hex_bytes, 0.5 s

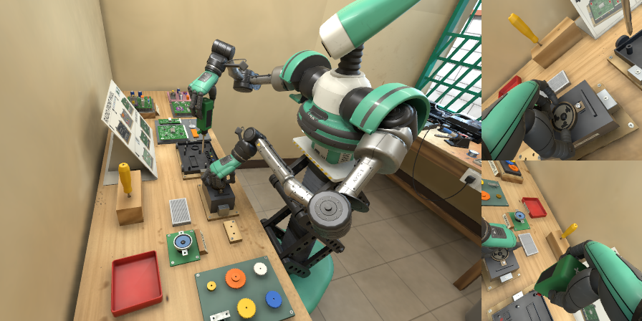R -89 345 792, 0 100 0, -58 0 -81, 36, tips 16 19 124, 23 70 125, 7 70 125, -10 43 56, -22 42 51. L -13 557 661, 1 100 0, 94 -1 33, 28, tips 16 -17 107, 16 -77 107, 6 -44 69, -10 -40 61, -21 -40 55. Base. Camera 630, 7 55 83, 99 -12 0

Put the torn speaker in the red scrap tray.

800800800800800800C8B8008008008008008008008008008008008008008008007FB8027A0800800800DC98008008008008008008007FF7C58028007DE7F57F87DD800800800
